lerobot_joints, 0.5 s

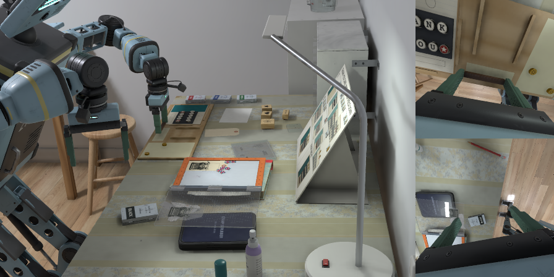R joints 140 66 -94 115 -76 101 -61, 438 -337 253, -2 -2 -100, -94 -35 2, 110. L joints 122 79 -112 125 79 -74 48, 381 378 40, -1 0 -100, 2 -100 0, 89. Torso joints 375. Base. Camera 936 -1486 808, -19 90 -40, 98 17 -7
{"right_j1.pos": 140.4, "right_j2.pos": 65.8, "right_j3.pos": -94.4, "right_j4.pos": 114.6, "right_j5.pos": -76.0, "right_j6.pos": 101.4, "right_j7.pos": -60.8, "right_grip.pos": 100, "left_j1.pos": 122.4, "left_j2.pos": 78.8, "left_j3.pos": -112.4, "left_j4.pos": 124.7, "left_j5.pos": 79.4, "left_j6.pos": -74.4, "left_j7.pos": 48.2, "left_grip.pos": 81, "t1.pos": 374.8, "forward.pos": 0.0, "left.pos": 0.0, "turn_left.pos": 0.0}

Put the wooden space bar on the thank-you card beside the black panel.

{"right_j1.pos": 140.4, "right_j2.pos": 65.8, "right_j3.pos": -94.4, "right_j4.pos": 114.6, "right_j5.pos": -76.0, "right_j6.pos": 101.4, "right_j7.pos": -60.7, "right_grip.pos": 100, "left_j1.pos": 121.2, "left_j2.pos": 88.8, "left_j3.pos": -108.6, "left_j4.pos": 112.5, "left_j5.pos": 83.6, "left_j6.pos": -75.3, "left_j7.pos": 25.5, "left_grip.pos": 78, "t1.pos": 374.8, "forward.pos": 0.0, "left.pos": 0.0, "turn_left.pos": 0.0}
